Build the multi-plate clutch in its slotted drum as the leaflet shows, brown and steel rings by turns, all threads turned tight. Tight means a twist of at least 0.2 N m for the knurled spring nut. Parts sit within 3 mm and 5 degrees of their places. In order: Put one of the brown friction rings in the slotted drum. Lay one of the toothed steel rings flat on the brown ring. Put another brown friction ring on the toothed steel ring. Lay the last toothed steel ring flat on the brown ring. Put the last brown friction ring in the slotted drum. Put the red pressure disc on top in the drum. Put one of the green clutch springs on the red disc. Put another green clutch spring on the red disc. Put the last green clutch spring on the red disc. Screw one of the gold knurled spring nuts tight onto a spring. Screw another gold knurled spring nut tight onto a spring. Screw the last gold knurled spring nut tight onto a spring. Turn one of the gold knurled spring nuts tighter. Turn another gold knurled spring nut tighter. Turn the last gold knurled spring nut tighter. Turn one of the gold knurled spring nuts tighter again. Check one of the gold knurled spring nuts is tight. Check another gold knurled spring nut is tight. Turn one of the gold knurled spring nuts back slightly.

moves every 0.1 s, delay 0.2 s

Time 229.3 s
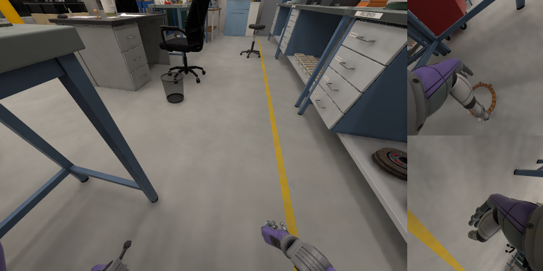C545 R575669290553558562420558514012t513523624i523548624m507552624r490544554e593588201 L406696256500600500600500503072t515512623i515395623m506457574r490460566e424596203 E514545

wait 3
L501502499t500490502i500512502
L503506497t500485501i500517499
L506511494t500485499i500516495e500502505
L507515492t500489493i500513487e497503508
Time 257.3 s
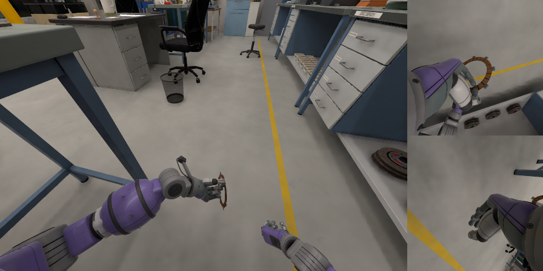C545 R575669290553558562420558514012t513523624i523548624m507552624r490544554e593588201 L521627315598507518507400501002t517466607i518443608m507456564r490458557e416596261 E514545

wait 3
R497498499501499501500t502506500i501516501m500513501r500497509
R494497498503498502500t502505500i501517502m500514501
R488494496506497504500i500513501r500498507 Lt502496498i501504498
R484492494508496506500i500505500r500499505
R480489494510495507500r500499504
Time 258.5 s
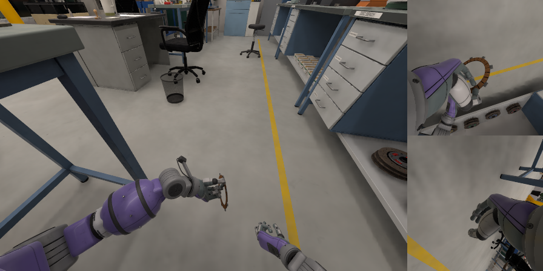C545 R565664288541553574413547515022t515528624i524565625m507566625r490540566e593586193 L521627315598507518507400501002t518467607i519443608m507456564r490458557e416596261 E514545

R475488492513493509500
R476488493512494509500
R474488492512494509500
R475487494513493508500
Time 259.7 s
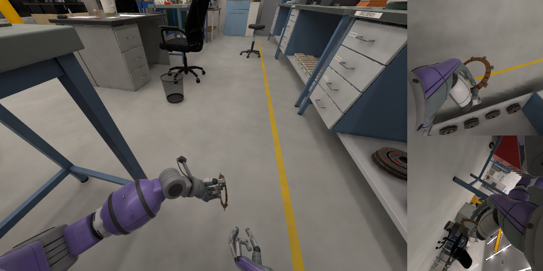C545 R532647280502514599400505501023t515528624i524565626m507566625r490540566e581590181 L521627315598507518507400501002t517466607i519443608m507456564r490458557e416596261 E514545

R482492506508495505500
R489495515505497503500
R492497521503498502500
R496498522
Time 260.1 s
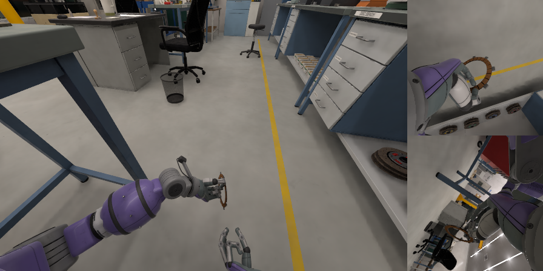C545 R523642280494499600400495494023t515528624i524565626m507566625r490540566e576594183 L521627315598507518507400501002t517466607i519443608m507456564r490458557e416596261 E514545

R498499521
R499500516e502503514
R499500510
R500500505
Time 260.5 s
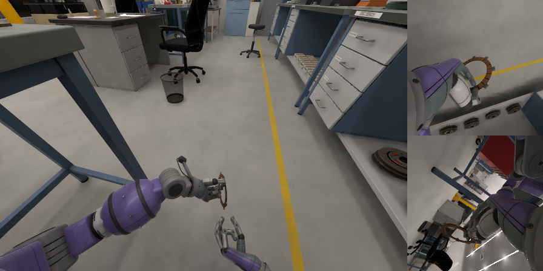C545 R521641288492496600401493492023t515528624i524565626m507566625r490540566e575597190 L521627315598507518507400501002t517466607i519443608m507456564r490458557e416596261 E514545

hold
hold
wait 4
R500500502
R500500504
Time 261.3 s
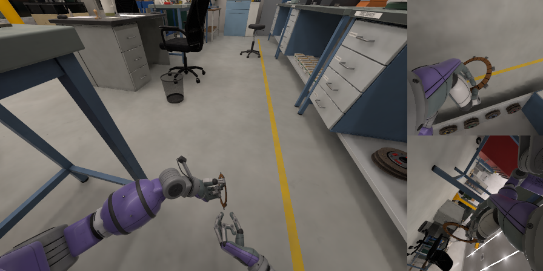C545 R520642291492497600401494492023t515528624i524565626m507566625r490540566e575598193 L521628315598507518507400501002t517466607i519443608m507456564r490458557e416596261 E514545

R500500506
R499500508
R499500511
R499500513
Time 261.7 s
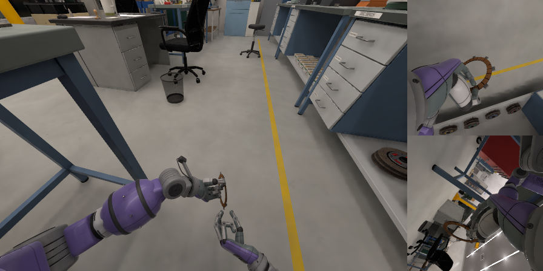C545 R520642293492497600401494492023t515528624i524565626m507566625r490540566e575598194 L521628315598507518507400501002t517466607i519443608m507456564r490458557e416596261 E514545

R500500513
R500500511
R500500508
R500500505
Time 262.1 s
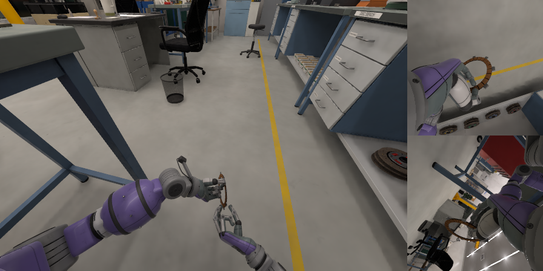C545 R520642298492496600401493492023t515528624i524565626m507566625r490540566e575599197 L521628315598507518507400501002t517466607i519443608m507456564r490458557e416596261 E514545

R500500502
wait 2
Rt500505500i500494500m500495500
hold
Ri500494500m500495500
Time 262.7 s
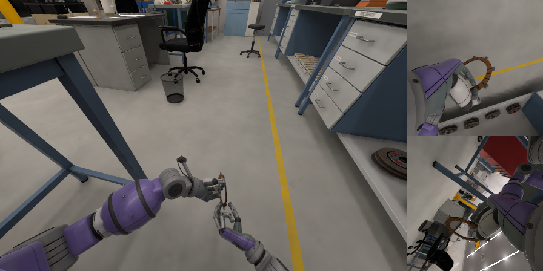C545 R520642300492497600401493492023t515528624i524565626m507566625r490540566e574600199 L521628315598507518507400501002t517466607i519443608m507456564r490458557e416596261 E514545

Rt500504500i500494500m500495500 Lt501495498i500504499
Rt500504500i500494500m500495500
Rt500504500i500493500m500495500
Rt500504500m500494500
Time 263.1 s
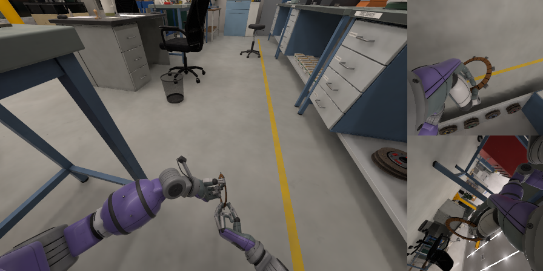C545 R520642300492497600401493492011t515533624i524558626m507560625r490540566e574600199 L521628315598507518507400501002t517466607i519443608m507456564r490458557e416596261 E514545

Rt500504500m500494500
Rt500501500i499496499m500499500
Rt501513496i498491497m499495497r500501499
Rt503525489i496486494m499490493r500500497
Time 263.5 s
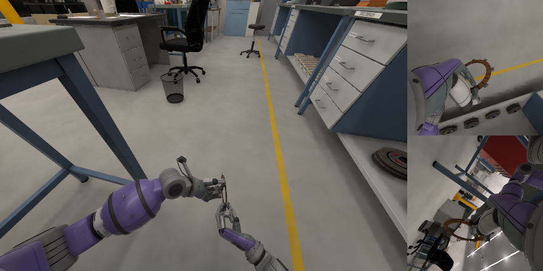C545 R520642300492497600401494492001t515537625i524552626m507553626r490540566e574600199 L521628315598507518507400501002t517466607i518442609m507456564r490458557e416596261 E514545

Rt504532484i495484492m498486491
Rm498487492r500500497
Rt504531484i494483492m496486492r500500497 Lt500498499i500502499
Rt505531485 Lt499500500i500501500
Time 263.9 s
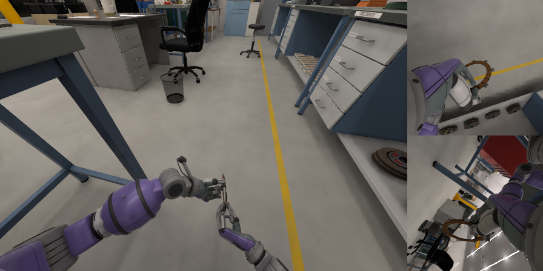C545 R520642300492497600401493492000t515539624i524550626m508552625r490540564e574600199 L521628315598507518507400501002t517466607i518442609m507456564r490458557e416596261 E514545

Rm496485492r500500497 Lt500501500i500499500
Lt500502500i500498500
Ri493484493r500501497 Lt501503500i500497500
Lt500504500i499497499
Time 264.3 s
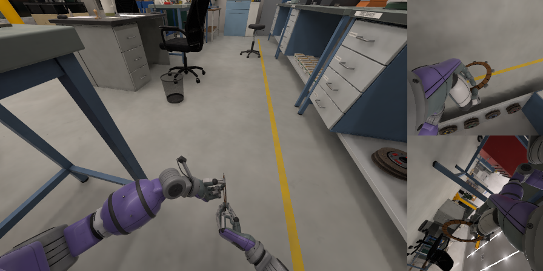C545 R520642300492497600401493492000t515539624i526550625m509552625r490540560e574600199 L521628315598507518507400501002t517466607i518442609m507456564r490458557e416596261 E514545

Lt500508500i499491499m500501504r500501503
Rr500501498 Lt499508500i499490499m500500506r500501505
Lm500501507r500501505
Lm499500506r500501505
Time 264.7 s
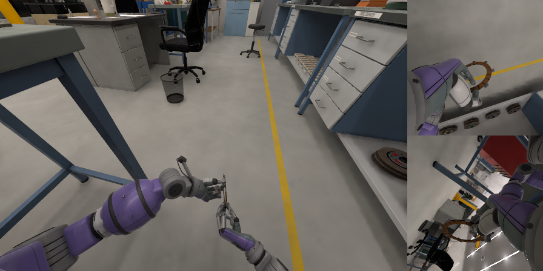C545 R520642300492497600401493492000t514539624i524549625m505552625r490541557e574600199 L521628315598507518507400501010t517471607i518437609m507456565r490458557e416596261 E514545

Lr500501504
hold
Lm500500501r500500502
hold
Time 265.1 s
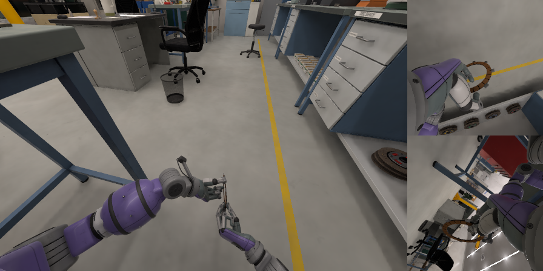C545 R520642300492497600401493492000t514539624i524549625m505552625r490542556e574600199 L521628315598507518507400501019t517476607i517429608m506457573r490460564e416596261 E514545

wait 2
L500499500
hold
L499500500
L496500499
L491500498
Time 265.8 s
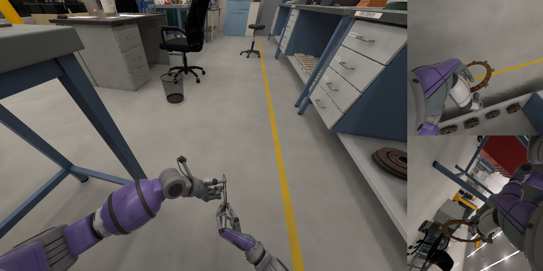C545 R520642300492497600401494492000t514539624i524549625m505552625r490542556e574600199 L521627315598507518507400501019t517476607i517429608m506457574r490460566e416596261 E514545

L486499497
L480499496
L476499495
L473499495
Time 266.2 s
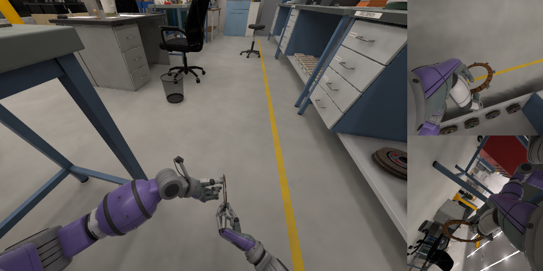C545 R520642300492497600401493492000t514539624i524549625m505552625r490542556e574600199 L517627314598507518507400501019t517476607i517429608m506457574r490460566e413595260 E514545

L472498495
L474498495
L479498496500500499500
Rt507532484r500501500 L484499497
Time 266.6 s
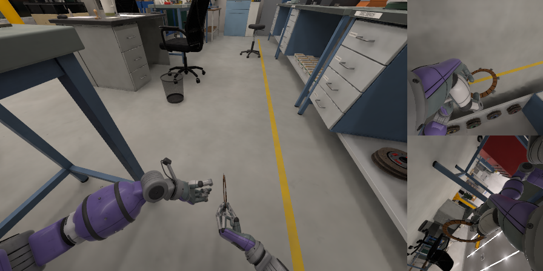C545 R520642300492497600401493492000t514539624i524549625m505552625r490542556e574600199 L507627312598508518507400501019t517476607i517429608m506457574r490460566e404590257 E514545

L488500498e488490499
L493500499
hold
hold
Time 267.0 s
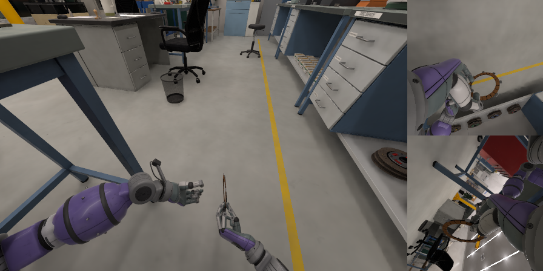C545 R520642300492497600401494492000t514539624i524549625m505552625r490543556e574600199 L499626311598507518507400501019t517476607i517429608m506457574r490460566e398585255 E514545

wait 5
B500499500
B500494500
B500488500
B500481500
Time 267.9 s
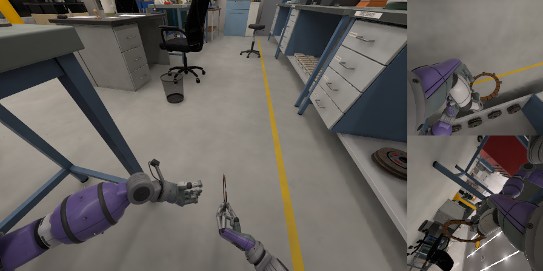C545 R520642300492497600401494492000t514539624i524550625m505552625r490543556e574600199 L499626311598507518506400501019t517476607i517429608m506457574r490460566e397584255 E514545

B500476500
B500471500
B500467500
B500464500
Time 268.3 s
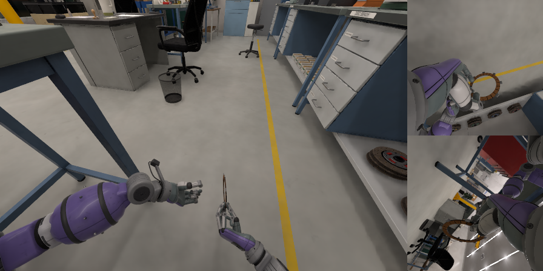C545 R520642300492497600401494492000t514539624i524550625m505552625r490543556e573600200 L499626311598507518506400501019t517476607i517429608m506457574r490460566e396584256 E514545

B500463500
B500463500
B500464500
B500466500
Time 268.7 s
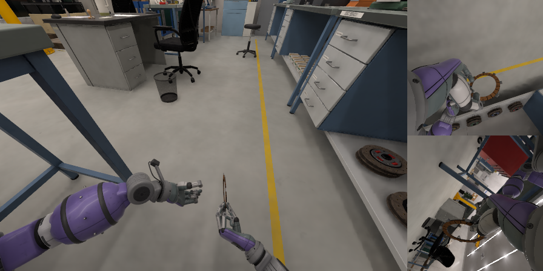C545 R520642300492497600401494492000t514539624i524549625m505552625r490543556e573600200 L499626311598507518506400501019t517476607i517429608m506457574r490460566e395584256 E514545

B500469500
B500473500
B500479500
B500484500
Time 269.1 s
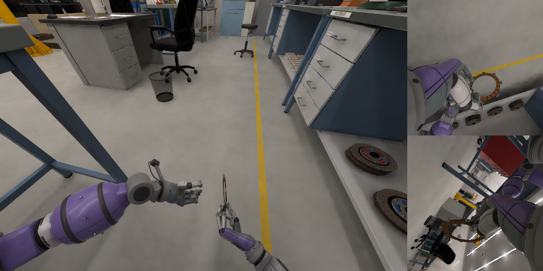C545 R520642300492497600401493492000t514539624i524549625m505552625r490543556e573600200 L499626311598507518507400501019t517476607i517429608m506457574r490460566e395584256 E514545

B500491500
hold
hold
hold
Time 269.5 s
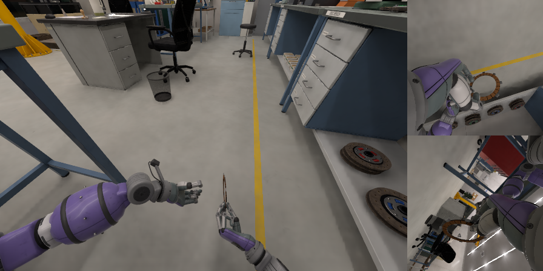C545 R520642300492497600401493492000t514539624i524549625m505552625r490543556e574600199 L499626311598507518507400501019t517476607i517429608m506457574r490460566e397584255 E514545

R500499500 L500499500
R500497500e499498499 L500497500e501500497
R500493500e498495497 L500493500e502498495
R500489500e497492497 L500490499e503496494
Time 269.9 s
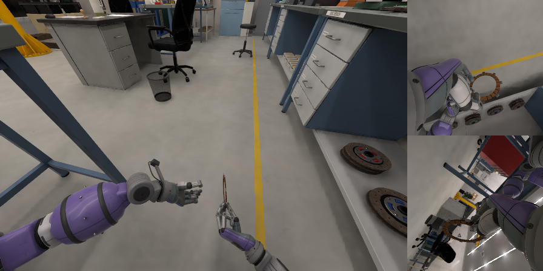C545 R520641300492497600401493492000t514539624i524549625m505552625r490543556e574600199 L499626311598507518507400501019t517476607i517429608m506457574r490460566e397584255 E514545

R500486500i494483492m499485491e498489497 L500486500e503492495
R500482500e498486497 L500482500e503489495
R500479500e498483497 L500479500e503486495
R500475500e498480496 L500476500e503483495
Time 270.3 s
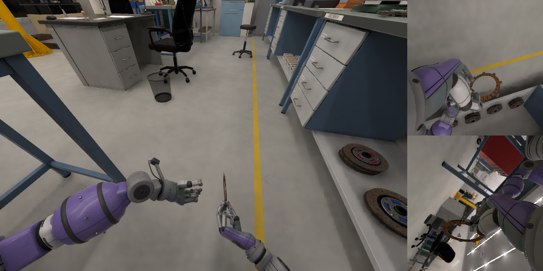C545 R520640301492497600401494492000t514538624i525549625m508552625r490543556e574601199 L499625312598507518507400501019t517476607i517429608m506457574r490460566e398586254 E514545

R500473500e499478496 L500473500e503481496
R500472500e499478496 L500471500e502480496
R500473500501500500500e499478497 L500473500501500500500e503480496
R500476500t507533483m496485491e497478498 L501477500e503480496
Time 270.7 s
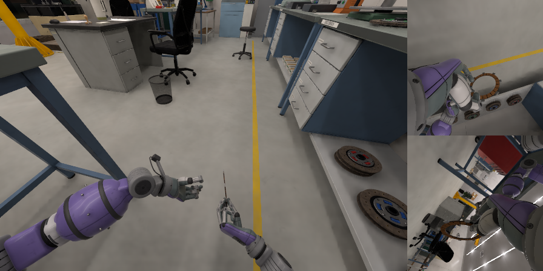C545 R521639303492497600401494492000t515538624i525548625m509552625r490543556e574601200 L500623314598507518507400501019t517476607i517429608m506457574r490460566e400588255 E514545

R500478501e496478499 L500478500e504479496
R500478501e496477499 L500478500e504479496
R500478500e497477499 L500478500e504479496
R500477500e497477499 L500477500e504478496
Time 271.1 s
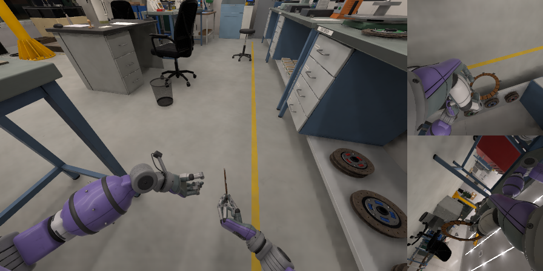C545 R522639307492496600401494492000t514538624i525549625m505553625r490543556e574602202 L500623318598507518507400500019t517476607i517429608m506457574r490460566e402590257 E514545

R500477500t508533483m500484490e497477499 L500477501e503478497
R500478500e496478499 L500479500e503479497
R500480500e496478500 L500480500e503479497
R500479501e496477500 L500480500e504478496
